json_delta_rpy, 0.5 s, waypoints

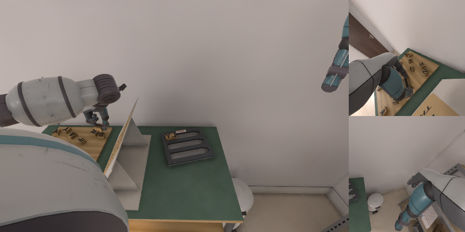R 598 76 1371, 0 0 -100, 100 0 0, 119, tips 21 -14 152, 30 130 154, 6 130 155. L 271 727 1005, -2 2 -100, 49 -87 -3, 19, tips 22 -29 153, 23 -84 154, 9 -55 80. Base. Camera 155 65 1491, 53 60 -60, 75 -66 0

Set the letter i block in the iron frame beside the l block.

{"right": {"position": {"x": -1.1, "y": 0.4, "z": 3.7}, "rotation": {"roll": 0.2, "pitch": -0.2, "yaw": 0.0}}, "left": {"position": {"x": 100.5, "y": -22.2, "z": 120.0}, "rotation": {"roll": 0.0, "pitch": -0.3, "yaw": -14.8}, "grip": 0.03, "thumb": {"thumb_x": 1.2, "thumb_y": -13.9, "thumb_z": -3.0}, "index": {"index_x": 1.7, "index_y": 13.7, "index_z": -3.6}, "middle": {"middle_x": 0.0, "middle_y": -0.7, "middle_z": -1.2}}, "base": {"forward": -0.2, "left": -0.3, "turn_left": 0.0}}
